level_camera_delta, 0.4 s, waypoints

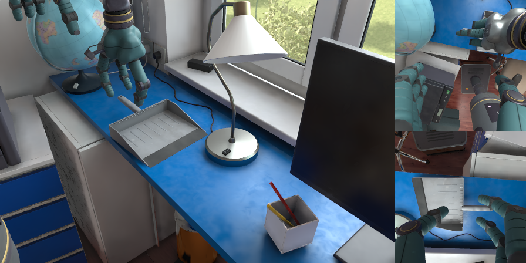R -229 562 997, 0 100 2, -69 -2 73, 185, tips 0 -50 231, 37 62 234, 0 163 206, -37 62 234. L -431 306 992, 0 100 0, 77 0 -64, 202, tips 0 120 232, 37 -117 234, 0 -117 234, -37 -117 234. Camera 706, 0 59 81, 100 0 0

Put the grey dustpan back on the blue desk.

R474473479498500501500t500500500i500500500m500500500r500500500 L500500500500500500500
